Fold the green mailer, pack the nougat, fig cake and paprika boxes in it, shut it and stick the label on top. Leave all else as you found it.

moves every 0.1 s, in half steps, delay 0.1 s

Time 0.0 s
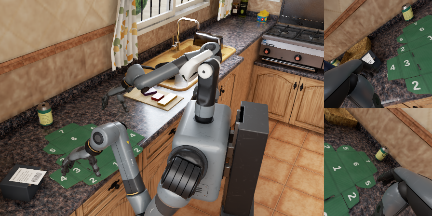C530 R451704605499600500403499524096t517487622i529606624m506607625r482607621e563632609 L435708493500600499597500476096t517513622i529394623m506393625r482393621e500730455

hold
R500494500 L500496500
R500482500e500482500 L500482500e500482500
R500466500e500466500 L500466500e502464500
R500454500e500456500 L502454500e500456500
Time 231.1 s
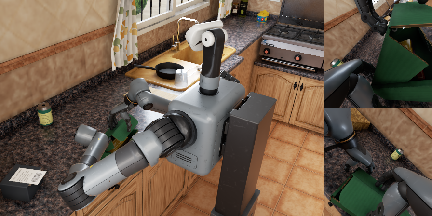C530 R463702560508600497407508535062t517508624i527587625m506586624r484586621e551698589 L432729548498599510520511403074t516499624i528408625m506407625r483407621e447673431

R507516496509500525500t500505500i500496500m500498500
R511520496512500530500r500496500
R511520496513500534500t500506500i500496500m500496500r500496500
R511520496513500534500i500496500m500496500r500496500
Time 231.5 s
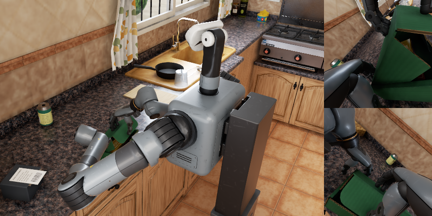C530 R464706560484598506408483535055t517512624i527583625m506584625r484581621e564700590 L432729548498599511520511403074t516499624i528408625m506407625r483407621e447673431

R507520496513500532500t500504500i500495500m500496500r500496500
R504518499510500531500t500504500i500495500m500496500r500499499e561496500
R502516500510500531500t500505500i500495500m500496500r500498499e557494499
R502514500512500530500m500496500
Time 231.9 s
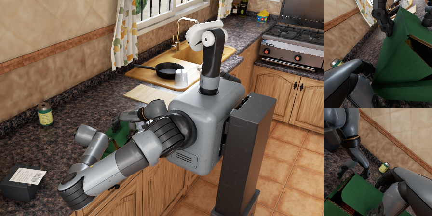C530 R464708560465593513414462533049t517514624i527580625m506580625r485579621e577700590 L432729548498599511520511403074t516499624i528408625m506407625r483407621e447672431

R500512500512500528500t500505499i500496499m500496499
R498510500509498525500t500505499i500495499m500496499
R496508501506498521500m500496499
R496506501505500513500t500504500i500496500m500496500
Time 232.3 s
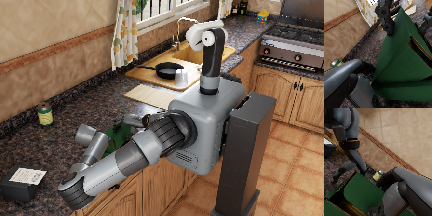C530 R464710560448583519422444529041t517519623i526576624m506577624r485578620e585700588 L432729548498599510520511403074t516499624i528408625m506407625r483407621e447672431

R498504500i500496500
Rt500504500m500497500
Ri500496500m500496500
Rt500505500
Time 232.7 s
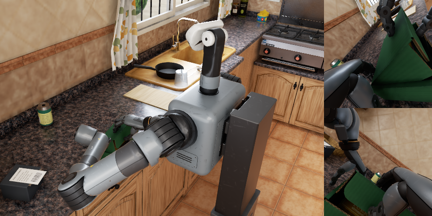C530 R464710560447582520423443529040t517519623i526575624m506575624r485578620e585700587 L432729548498599511520511403074t516499624i528408625m506407625r483407621e447672431

R502508502501500504500
R506514499504500507500
R506516499504500507500t500504499
R506518499502500508500
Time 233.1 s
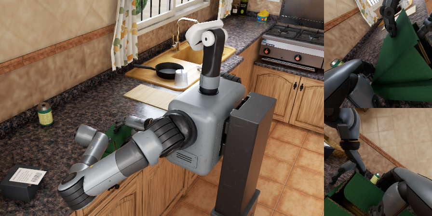C530 R465712560443579522426439528038t517520624i526575625m506575625r485578620e588700586 L432729548498599511520511403074t516499624i528408625m506407625r483407621e447672431

R506518499502500508500 L500500500
R508516498t500503500
R510508498496500489500t500501500i500499500m500499500
R510500498491500473500t500499500i500501500m500501500r500501500
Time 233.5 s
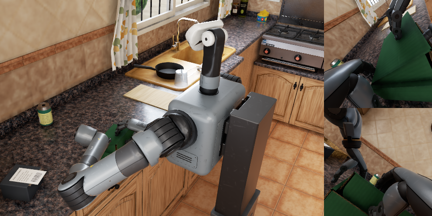C530 R466715559445581520424442529039t517521623i526576625m506576625r485578620e590700585 L432729548498599511520511403074t516499624i528408625m506407625r483407621e447672431

R511498496487500464500t500497500i500501500m500501500r500502500e472502514
R513500495486500462500t500499500i500499500m500499500r500501500e464502515
R511500496487500464500t500499500i500499500m500499499r500501500e461502510
R509502496487500464500t500497500i500502500m500500499r500503500e458504506
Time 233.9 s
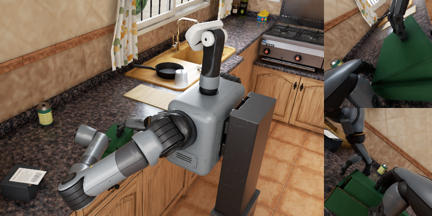C530 R469715558466593513413464533043t517519623i526577625m506579625r485579620e583700588 L432729548498599510520511403074t516499624i528408625m506407625r483407621e447672431

R505504497487500464500t500494500i501506500m500503499r500505500e452506506
R504506497487500464500r500503500
R500508498485500464500i500502500r500500501
R498510498485500466500
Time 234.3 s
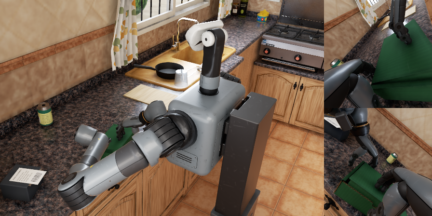C530 R471716558492600503407491535053t517513623i527582625m506583624r484582621e573701588 L432729548498599510520511403074t516499624i528408625m506407625r483407621e447672431

R498512500491500473500m500498500
R498514500494500481500r500499500
R500510500496500491500m500498500
hold
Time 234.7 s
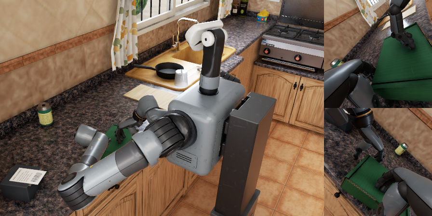C530 R471718557506600497407506535052t517513623i527582625m506582624r484581621e567702587 L432729548498599510520511403074t516499624i528408625m506407625r483407621e447672431

Ri500498500
hold
L500492498
L495454495
L490414490500498502500t501498500i500502500m500503500r500502500
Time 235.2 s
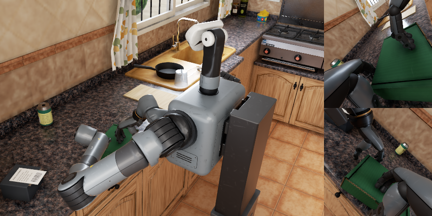C530 R471718557506600497407506535052t517513623i527582625m506581624r484581621e567702587 L432728548498599510520511403074t516499624i528408625m506407625r483407621e446670430

Ri500497500 L485410475501490504500t501496500m500501500
R500504500 L478428460503478504500t501489501i500506501m500503500r501506500
R488504502500504498500 L473456448505470505500t500496500i500504500m500504500
R474506503500508498500 L471478445507464507500t500493500i499508500m500510500r501509500
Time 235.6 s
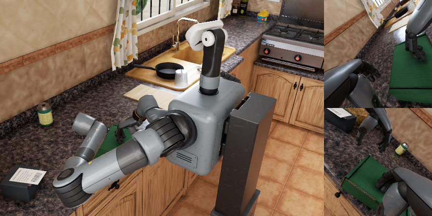C530 R470718558506600497407507536050t517513623i526579624m506581624r484581621e566702587 L427709540493599512534514407063t517491624i527413625m506410625r484412621e447663422

R466504505500510500500 L471490445507464507500t500492499i499508499m500512500r501512500
R465504507500512500500i500503500 L471494445507464507500t500491500i499510500m500512500r501512500
R465506507502512500500i500505501m500502501 L469494445505462507500t500490500i499511500m500512500r501511500e529496460
R465506507502510500500i501506501 L469494447505462507500t500492500i500505500m500505500r500505500
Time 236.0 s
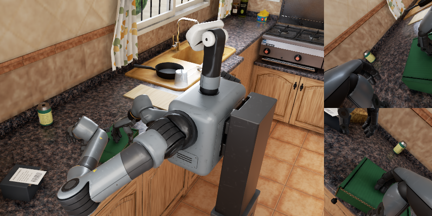C530 R464718558506600497410507543048t517513623i526575624m506579624r484581621e558702585 L422707529485598515554521419045t517484624i526422625m506423625r485424621e454663412

R465506507500510500500i501507501m500503501 L471494447505464507500t500498500i499506500m500505500r500504500
R467504509500510500500i501509501m500503501 L469494445505464507500t500497500
R477486507i501509501 L469494447507464507500t500493498i499507499m500504499r500501500
R489468508t500503500i500500501m500498500r500497500 L469494447507464507500t500499500i500501500m500501500
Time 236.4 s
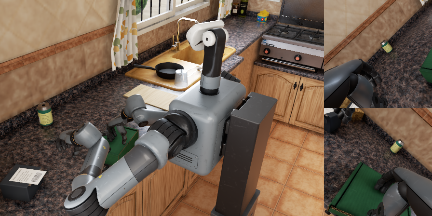C530 R458717559506600497413507548050t517513623i526579625m506581625r484581621e552702584 L415705517476596514573528438033t517479624i526429625m506429625r485429621e461663405

R496460523500490500500t500509500i499489500m500490500r501492500 L471492447505462507500t499500500
R499464545500480500500t500512500i499490499m500487499r501488500e507480535 L473490446505462507500e517500484
R499474566500472500500t500510500i499493499m500493500r500495500e519476545 L473490446505464507500t500501500
R499482574498466500500t500503500i500495500m500495500r500494500e528474545 L471492447505464507500
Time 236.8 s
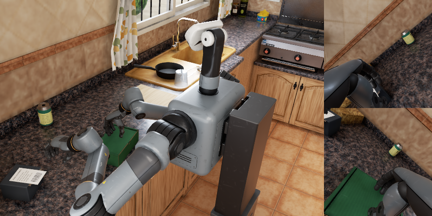C530 R456710566507600497408507540034t517521624i526572625m506571625r485572621e553698590 L408703505467594512586535462031t516477624i526430625m506430625r485429621e465663401

R497484576498464500500t500502500i500496500 L471494447505462507500
R497484578500464502500t501505499i500496499m500497499 L474494450505464507500
R497484578500464502500t500501500i500499500m500499500 L483496469503478505500
R497486578500464500500t500504499i500497499m500498499
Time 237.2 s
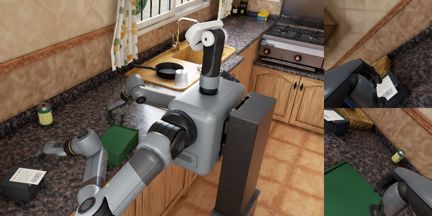C530 R456707583507600499401507514025t517526623i525568624m506568624r486568621e558692599 L402702494460591507590540486031t517477623i526429625m506430625r485429621e468665400

R497486576500464500500t501510498i499493499m500497499
R498486572498468500500t500499500i500501500m500501500
R499490545500480500500i500503501m500501501
R501496514m500502501
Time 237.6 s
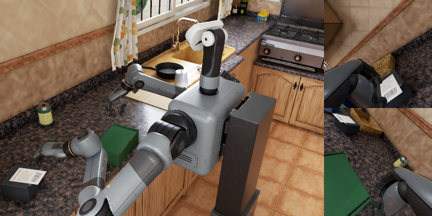C530 R455704599507600500401507489019t517530622i525565624m506567624r486568621e559686604 L402702494459591506590541487031t517477623i526429625m506430625r485429621e468666400

hold
hold
hold
hold
